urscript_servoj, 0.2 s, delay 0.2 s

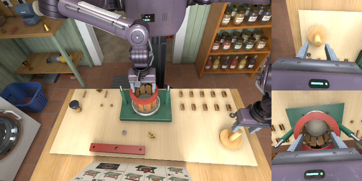R joints 113 22 -113 112 -69 14 -1, 412 -55 178, 0 -1 -100, -1 -100 1, 83. L joints 107 39 -128 71 -68 21 -63, 580 337 138, 0 0 -100, -7 -100 0, 50. Torso joints 771. Base. Camera 832 -1 728, -60 -13 -79, -7 99 -11
servoj([1.9748, 0.3779, -1.9807, 1.9523, -1.2032, 0.2513, -0.0162]) # right
rq_move(63) # right
servoj([1.8609, 0.6826, -2.2259, 1.2306, -1.1949, 0.3636, -1.0943]) # left
rq_move(139) # left
set_torso([0.771])
set_base([0.000, 0.000, 0.0000])

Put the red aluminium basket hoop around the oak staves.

servoj([1.9464, 0.3671, -1.9849, 1.9653, -1.1899, 0.2198, 0.0075]) # right
rq_move(56) # right
servoj([1.8623, 0.6841, -2.2257, 1.2326, -1.1951, 0.3628, -1.0940]) # left
set_base([0.000, 0.000, 0.0002])
